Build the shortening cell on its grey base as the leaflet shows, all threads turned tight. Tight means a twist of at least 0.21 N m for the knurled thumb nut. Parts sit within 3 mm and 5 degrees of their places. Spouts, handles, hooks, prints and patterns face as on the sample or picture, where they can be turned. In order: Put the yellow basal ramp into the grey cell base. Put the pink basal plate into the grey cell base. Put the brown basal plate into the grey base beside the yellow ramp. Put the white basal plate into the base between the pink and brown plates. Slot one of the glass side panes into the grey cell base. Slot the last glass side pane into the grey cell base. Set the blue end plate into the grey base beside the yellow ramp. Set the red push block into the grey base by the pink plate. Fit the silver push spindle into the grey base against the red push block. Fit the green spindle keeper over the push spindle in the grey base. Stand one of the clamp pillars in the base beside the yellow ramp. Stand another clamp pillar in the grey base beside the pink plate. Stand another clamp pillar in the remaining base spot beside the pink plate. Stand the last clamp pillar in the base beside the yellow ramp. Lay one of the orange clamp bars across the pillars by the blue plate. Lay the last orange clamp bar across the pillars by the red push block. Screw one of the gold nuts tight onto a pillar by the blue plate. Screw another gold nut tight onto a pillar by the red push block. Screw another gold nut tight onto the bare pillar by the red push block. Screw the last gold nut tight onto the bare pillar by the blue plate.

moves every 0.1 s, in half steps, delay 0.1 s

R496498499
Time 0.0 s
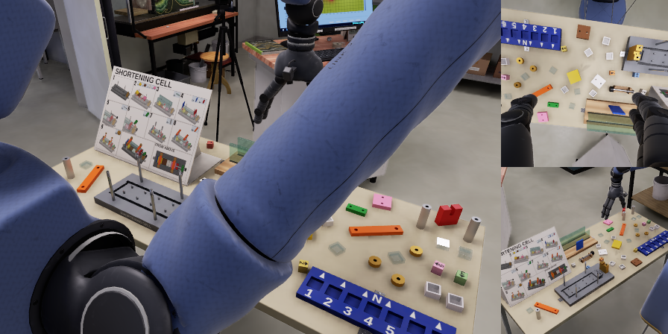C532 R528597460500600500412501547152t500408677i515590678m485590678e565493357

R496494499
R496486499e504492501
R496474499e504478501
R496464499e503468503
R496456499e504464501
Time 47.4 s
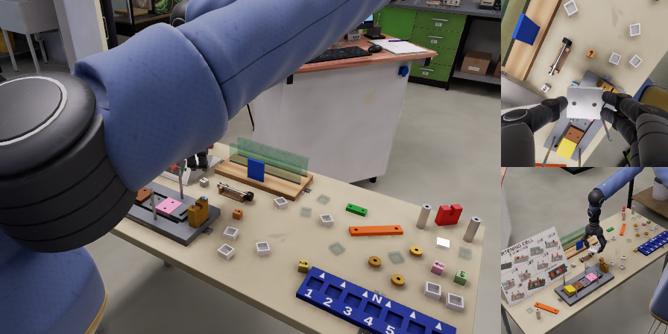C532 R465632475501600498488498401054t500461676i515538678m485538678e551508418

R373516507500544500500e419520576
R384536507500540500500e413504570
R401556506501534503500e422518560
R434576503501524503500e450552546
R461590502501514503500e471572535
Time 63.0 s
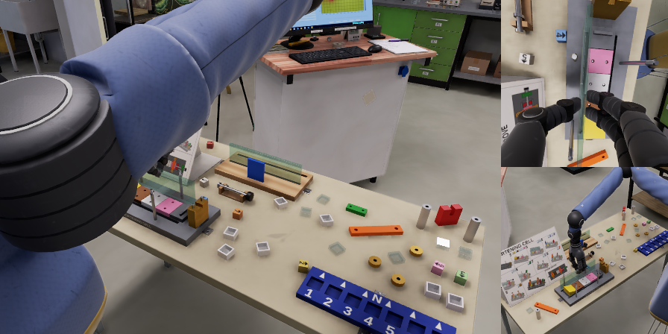C532 R432651489496600492449491415003t500485676i515510677m485510677e520517445

hold
hold
R498496499
hold
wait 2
R495496496502500501500
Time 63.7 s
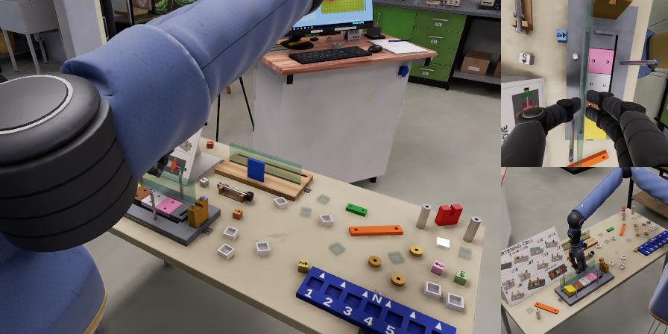C532 R432651489496600492449491415003t500485676i515510677m485510677e520518445

R494496492504500501500
R495496490503500503500
R494498492503500503500
R495500496
R497500497
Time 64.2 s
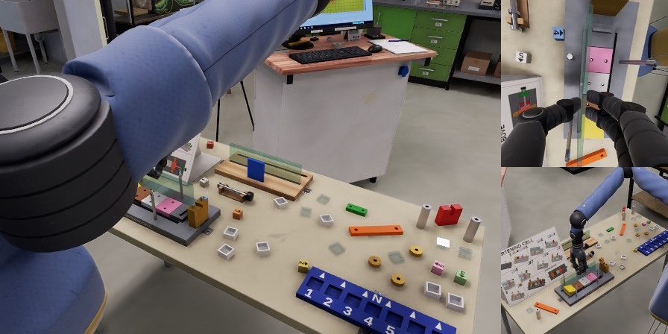C532 R432652487494600495449492414003t500485676i515510677m485510677e522519444

R497498497
R497498497t500517493i500486494m500486494
R499498497
R501498496
R501498496
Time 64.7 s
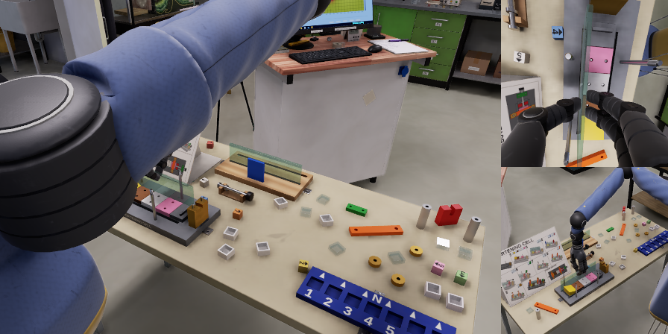C532 R432653487494600495449492414003t500485676i515510678m485510677e523519444

R501500496
R499502497499500497500
R496506499
R494506500498502495500
R494504500
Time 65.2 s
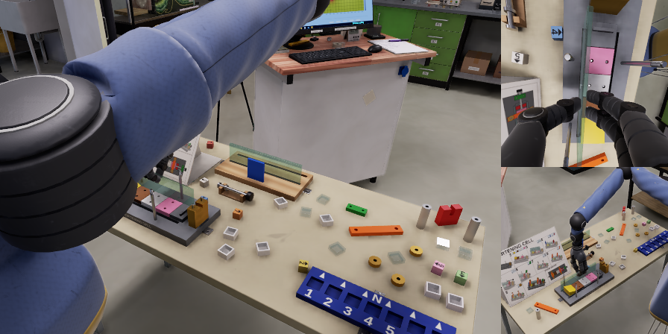C532 R432655487495600494449492414003t500485676i515510678m485510677e522520444

R496502501499500497500
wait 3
R499500497t500509497i500493497m500493497
Rt500499500i500499500m500499500
Rt500498500i500502500m500501500
Rt500497500i500503500m500503500
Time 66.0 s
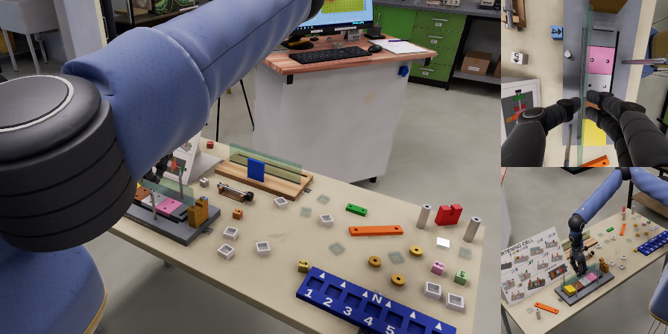C532 R431656487496600493448492415004t500484677i515511678m485511678e520521446

Rt500497500i500504500m500504500
Rt500493500i500510500m500510500
Rm500510500
Rt500496500i500507500
Rt500499500
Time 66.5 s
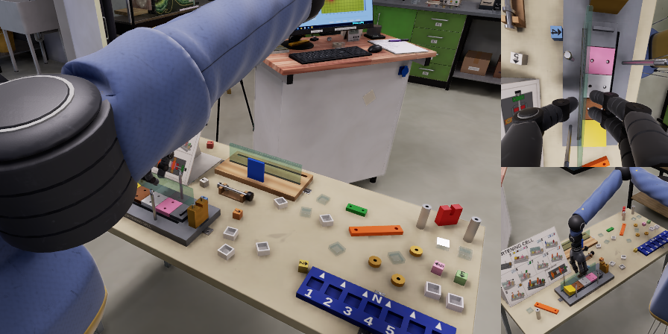C532 R432656487496600493448492415020t500477677i515519678m485519678e520521446

Ri500502500
hold
hold
R498486499t500494500i500506500m500506500
R502472501
R515454505e511468487
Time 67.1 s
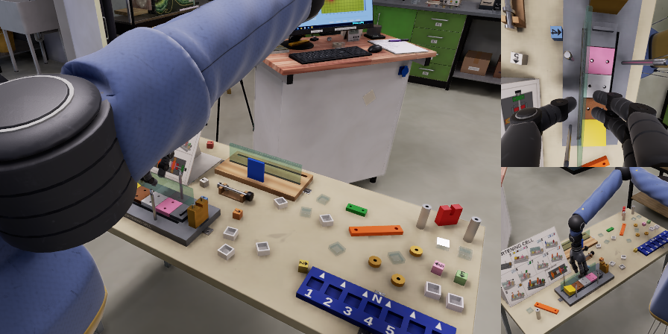C532 R431655487496600493448492415027t500475677i515524678m485524678e520521445

R532440513
R559440526
R584450537
R605466544498500499500
R613480551e538484469
